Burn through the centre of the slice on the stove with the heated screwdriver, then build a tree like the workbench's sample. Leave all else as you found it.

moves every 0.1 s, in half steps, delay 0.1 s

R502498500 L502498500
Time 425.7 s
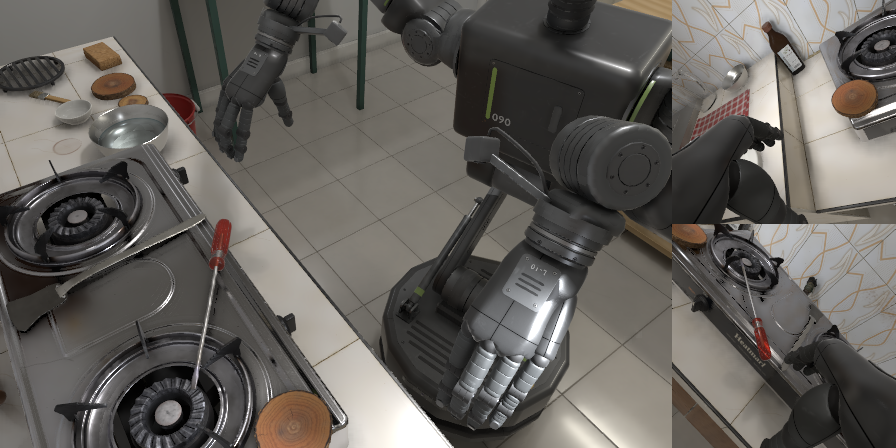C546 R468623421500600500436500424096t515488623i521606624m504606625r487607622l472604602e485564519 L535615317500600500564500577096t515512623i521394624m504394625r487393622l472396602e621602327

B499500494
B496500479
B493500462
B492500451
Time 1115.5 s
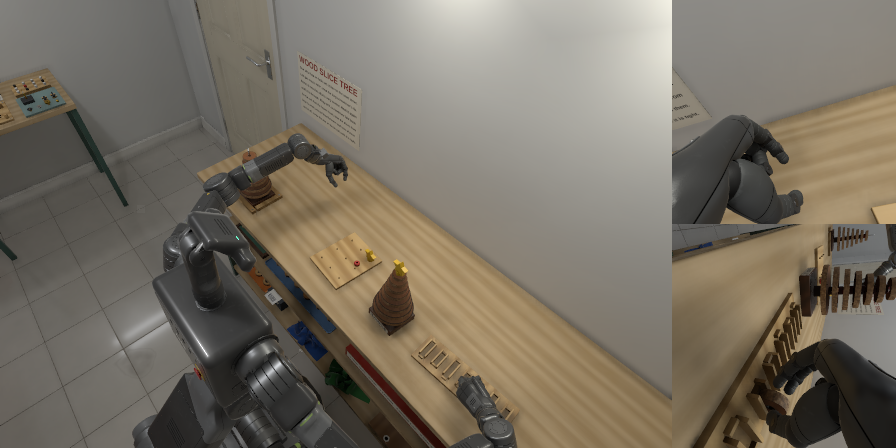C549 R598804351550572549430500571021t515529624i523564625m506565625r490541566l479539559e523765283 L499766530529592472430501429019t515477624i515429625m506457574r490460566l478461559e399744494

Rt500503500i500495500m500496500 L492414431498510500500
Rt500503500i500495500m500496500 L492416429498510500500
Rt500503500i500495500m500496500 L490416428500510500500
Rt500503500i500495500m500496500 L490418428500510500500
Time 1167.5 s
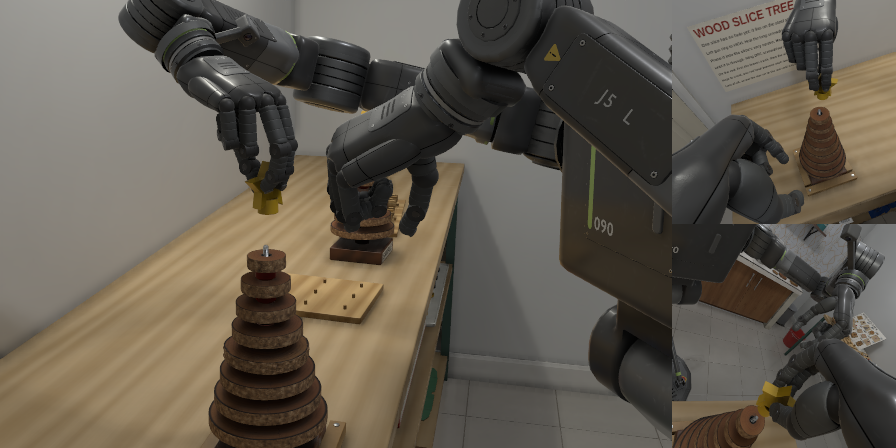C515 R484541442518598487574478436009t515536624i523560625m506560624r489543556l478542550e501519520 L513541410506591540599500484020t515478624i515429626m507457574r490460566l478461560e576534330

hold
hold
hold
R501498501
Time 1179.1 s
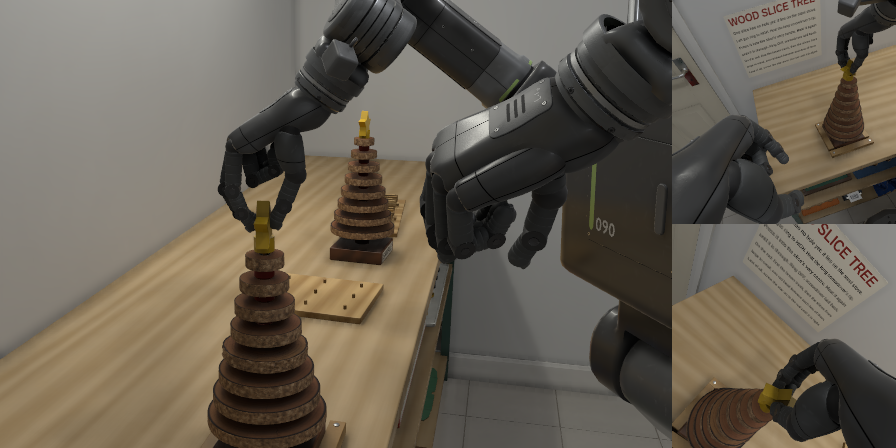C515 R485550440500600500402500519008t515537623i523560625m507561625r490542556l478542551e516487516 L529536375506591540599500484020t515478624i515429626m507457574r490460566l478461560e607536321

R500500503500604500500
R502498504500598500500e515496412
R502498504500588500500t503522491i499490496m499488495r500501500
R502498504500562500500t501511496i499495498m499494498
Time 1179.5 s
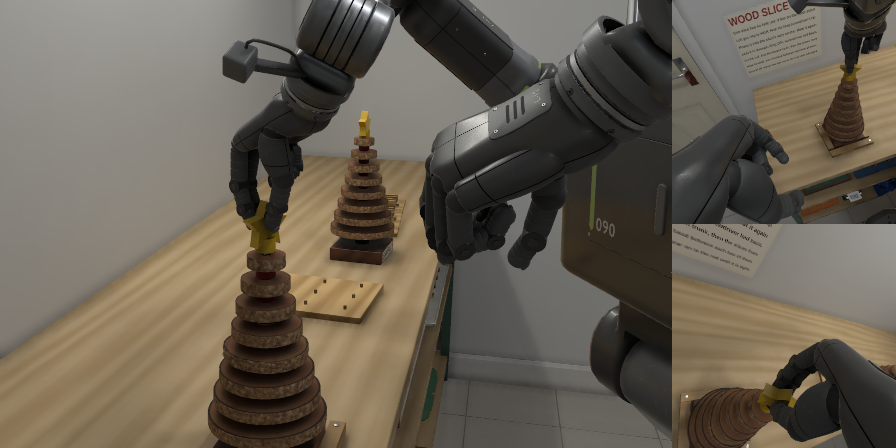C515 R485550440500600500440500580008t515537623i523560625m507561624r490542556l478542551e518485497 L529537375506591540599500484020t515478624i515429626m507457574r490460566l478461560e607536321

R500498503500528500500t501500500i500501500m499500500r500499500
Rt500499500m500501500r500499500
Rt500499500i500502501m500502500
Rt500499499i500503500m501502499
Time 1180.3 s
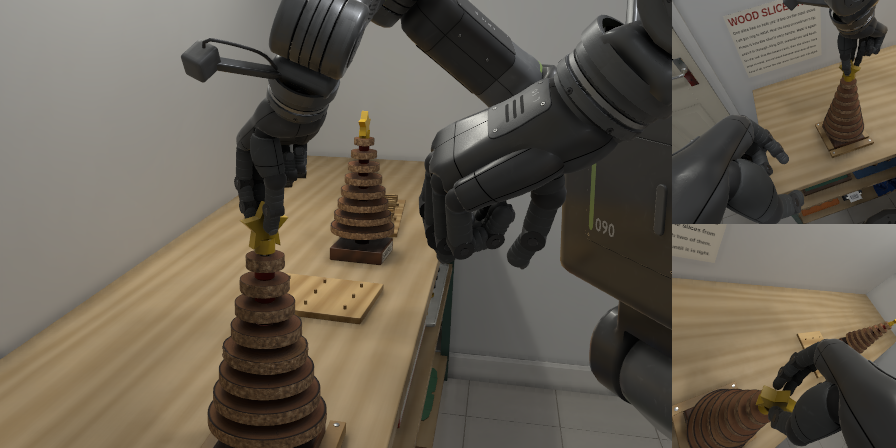C515 R484550440500600500457500590018t514531623i523564625m507565625r490542556l478542551e518487491 L529537375506591540599500484020t515478624i515429626m507457574r490460566l478461560e607536321

R503478503t500498501i500501500r500499502l500499501
R501470501500480500500m500501500r500499504
R501470501500448500500t500498501l501498505e511476535
R502480504500420500500i500501500r500501505l500499504e508476561
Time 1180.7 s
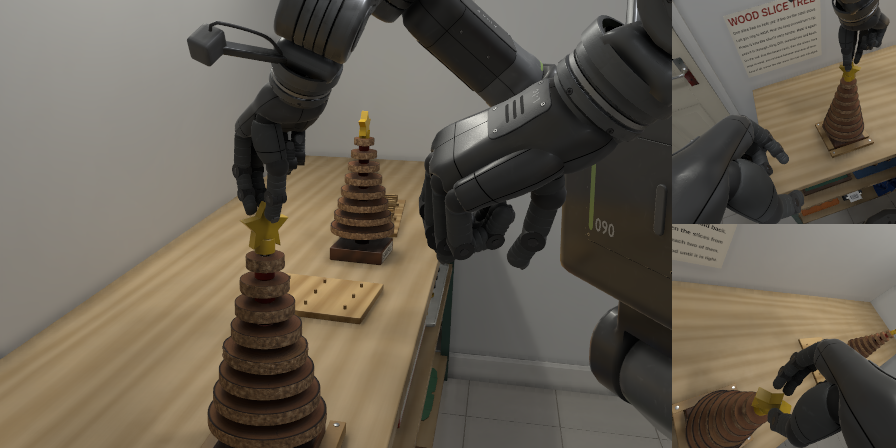C515 R484545440500600500442500582021t514529624i523565625m507566625r490541559l478540553e519484495 L529537375506591540599500484020t515478624i515429626m507457574r490460566l478461560e607536321

R503490506499406501500t501499500r500500505l500499503e500486578
R502496504500400500500l500500502e492500589
R500496503500396500500r500499503
R501498501500398500500t500499500r500500502l501500502
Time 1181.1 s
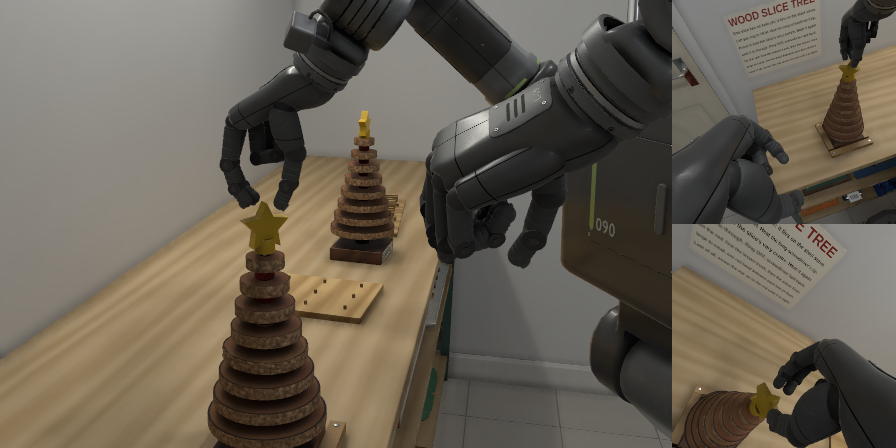C515 R484544440500600501403500523023t515528624i523566625m507566625r490540564l478540556e518483513 L529536375506591540599500484020t515478624i515429626m507457574r490460566l478461560e607536321

R501500501499400499500r500500502e485538594
R500500503499398499500i501501500l500500502
R502498504500398500500
R502498504500398500500l500500501e484560568
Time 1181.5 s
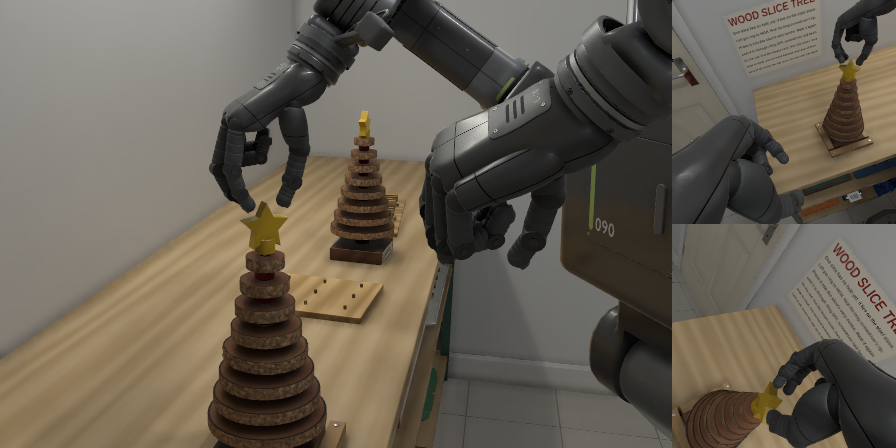C515 R485544440500600501409500460024t515527624i524566625m507566625r490540566l478540558e516490527 L529537375506591540599500484020t515478624i515429626m507457574r490460566l478461560e607536321

R500498503499400499500
R499498501499402499500e472578529
R500500503500404500500l501499501
R500500503500402500500
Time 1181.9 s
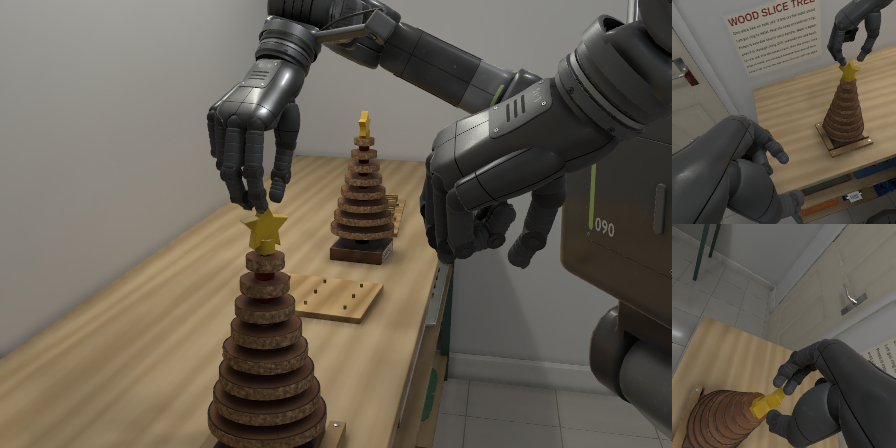C515 R485544440500600501466501406024t515527624i524567625m507566625r490540566l478539559e510508538 L529537375506591540599500484020t515478624i515429626m507457574r490460566l478461560e607536321

R500498503500398500500
R501500501499400499500
R503500500497408500500e473530438
R501498501499432501500
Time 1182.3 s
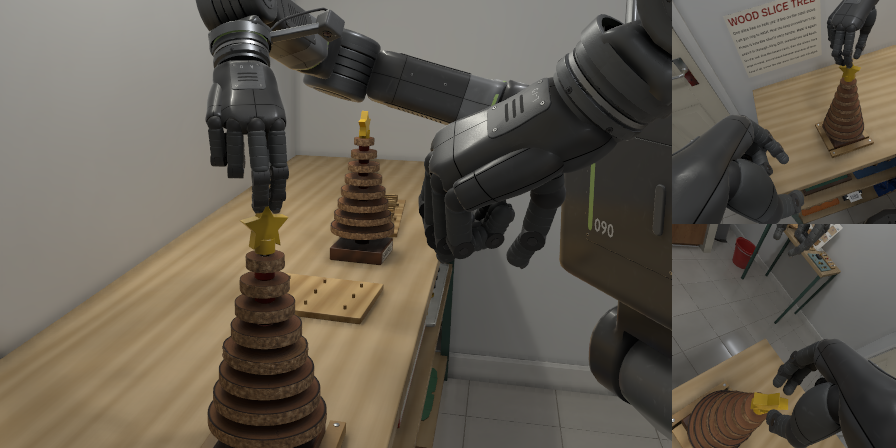C515 R484544440501600500528500404024t515527624i524567625m507566625r490540566l479539560e505516532 L529537375506591540599500484020t515478624i515429626m507457574r490460566l478461560e607536321

R503498503499464501500
hold
hold
hold
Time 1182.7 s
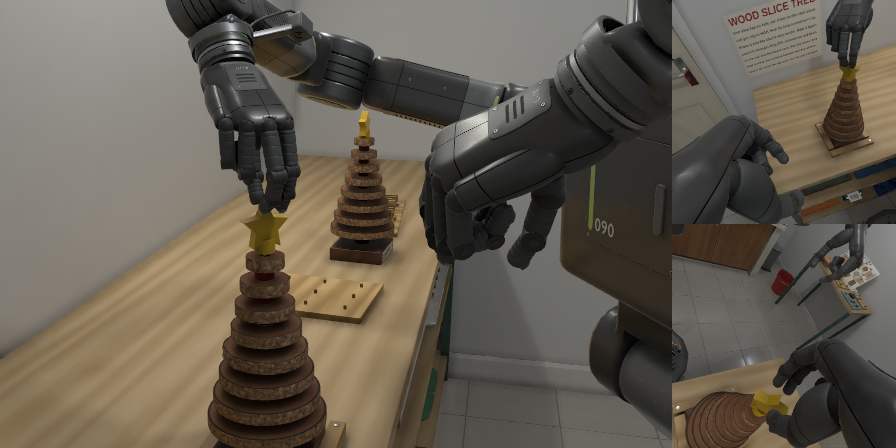C515 R485544440500600499550499413024t515527624i524567625m507566625r490540566l479539560e503519525 L529537375506591540599500484020t515478624i515429626m507457574r490460566l478461560e608536321

hold
R501512501503500500500
R501524501
R501528501501500501500
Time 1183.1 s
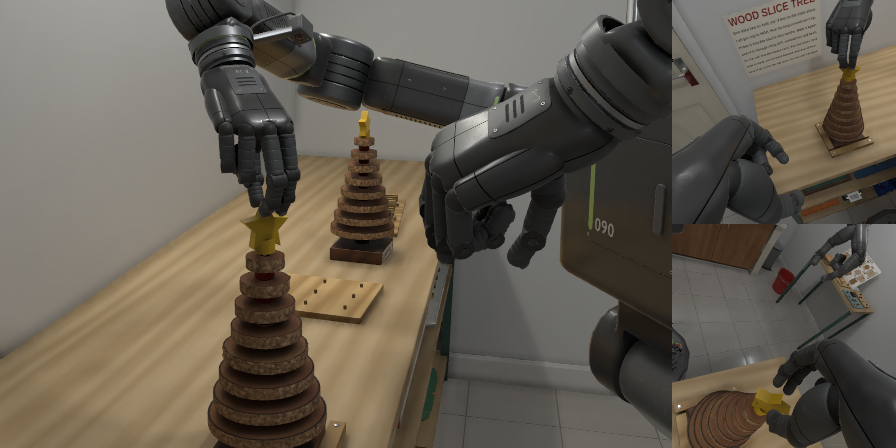C515 R485546440500600501550500413024t515527624i524567625m507566625r490540566l479539560e502520525 L529537375506591540599500484020t515478624i515429626m507457574r490460566l478461560e607536321

R500522503t500501500i500498500m499498500
R502512504t500507500i500493500m499496500
Rt500509500i500491500
Rt500503500i500496500m500496500
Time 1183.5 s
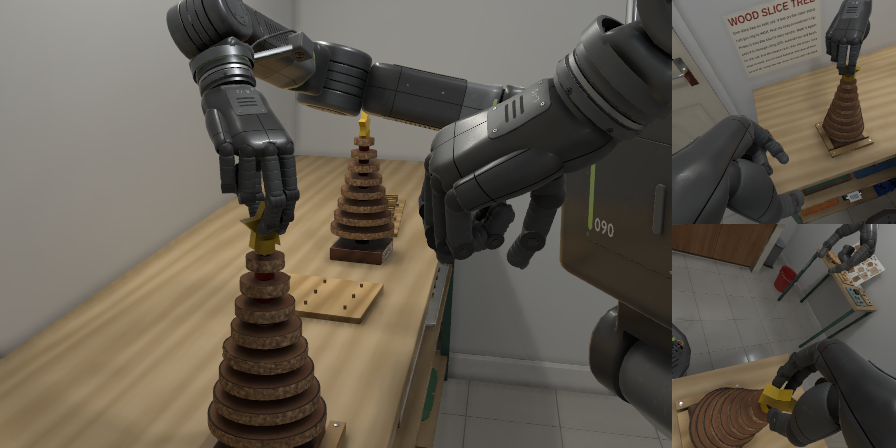C515 R485550440500600501550501413014t515533624i524561625m506563625r490540566l479539560e502521526 L529537375506591540599500484020t515478624i515429626m507457574r490460566l478461560e607536321

Rt500503500i499501500m500496500
Rt500498500m500496500
Rt500504499i499496499m500498499
Rt501514495i499490497m500494496r500500497l500500498
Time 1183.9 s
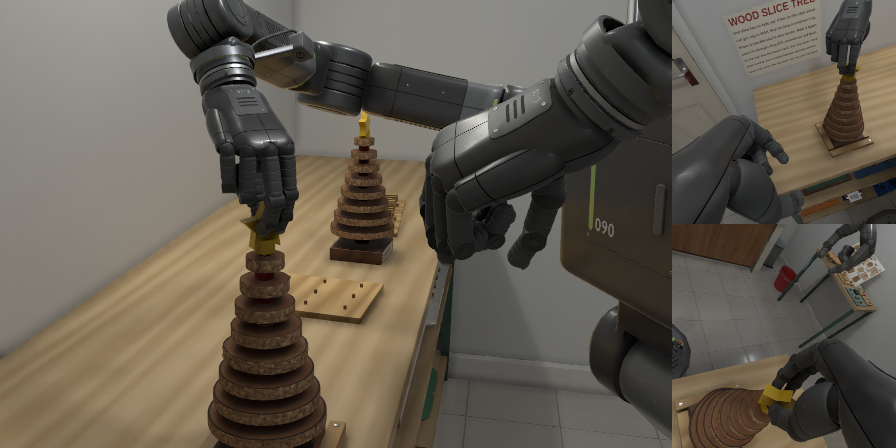C515 R485550440500600501550501413013t515533624i523562625m506561626r490540566l479539560e502521526 L529537375506591540599500484020t515478624i515429626m507457574r490460566l478461560e607536321

R500498503t503524490i498486495m500489494
Rt503525489i498486495m499488494r500500497l501500497
R500496503500504500500t503523490r500500497l501501497
R500496503500532500500r500500497e508486524
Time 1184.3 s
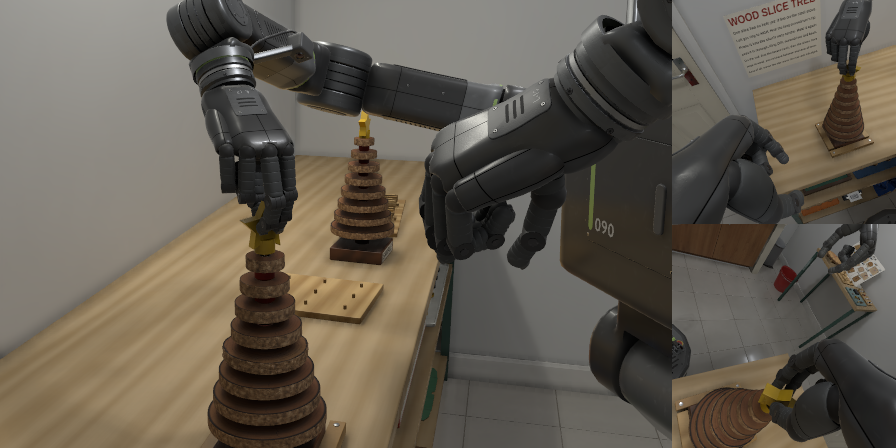C515 R485550440500600501550501413008t515536623i524560625m506560624r490540563l479539557e502521526 L529537375506591540599500484020t515478624i515429626m507457574r490460566l478461560e607536321

R500498503500564500500r500500497l500500498
R502498504499588501500t503523490r500500497l500500498
R502498504499598501500e529456553
R502498504499598501500r500501497l500501498
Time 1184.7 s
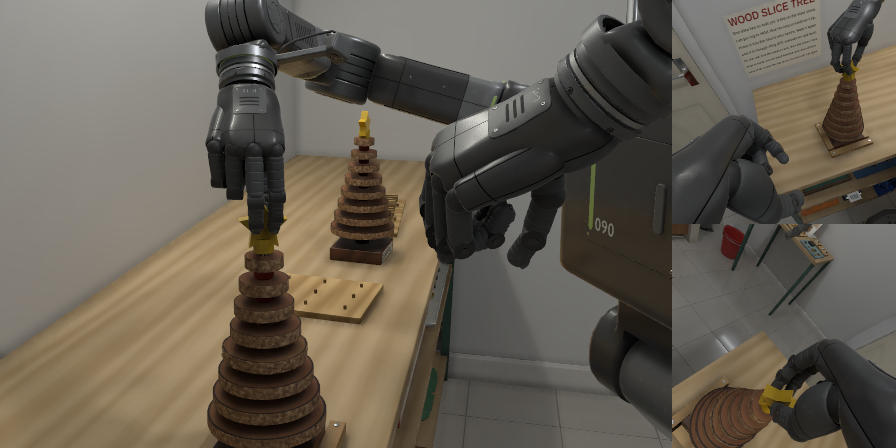C515 R484550440500600501494501400008t514536623i524559625m506560624r490540559l479540554e507515537 L529537375506591540599500484020t515478624i515429626m507457574r490460566l478461560e607536321

R503498503499596501500
R501498501500594500500
R500498503500596500500t504523490r500501498l500501499
R500498503501596501500e512440456
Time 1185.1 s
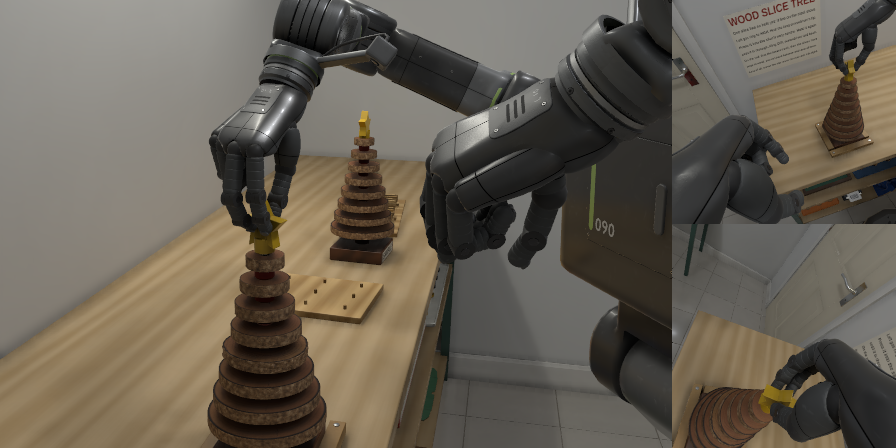C515 R485550440500600501432501427008t514536623i524559625m506560624r490541557l479541552e511504537 L529537375506591540599500484020t515478624i515429626m507457574r490460566l478461560e607536321

R500498503500600503500
R500498503499604501500r499502499l500501499e510442421
R500498503499604501500
R500498503500606500500
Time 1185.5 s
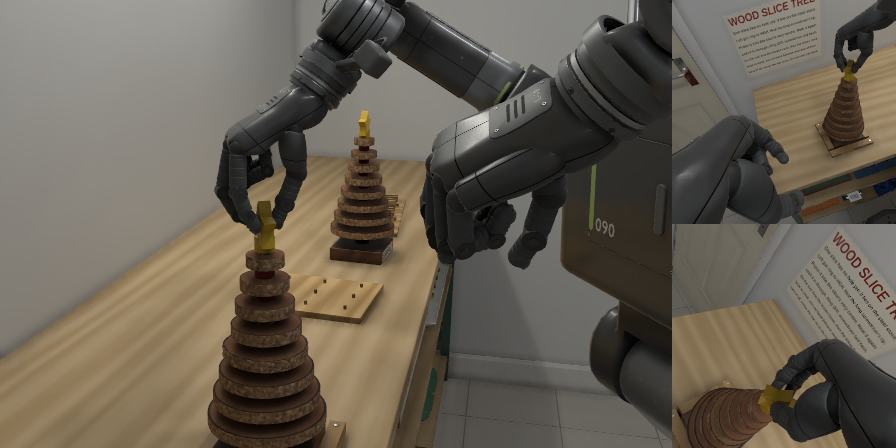C515 R485550440500600501400500491008t515536623i524559625m506560624r490543556l478542551e513492522 L529536375506591540599500484020t515478624i515429626m507457574r490460566l478461560e607536321

R500498503500606500500e511470397
R500498503500604500500
R500498503501604501500
R502498504501598501500e505506416
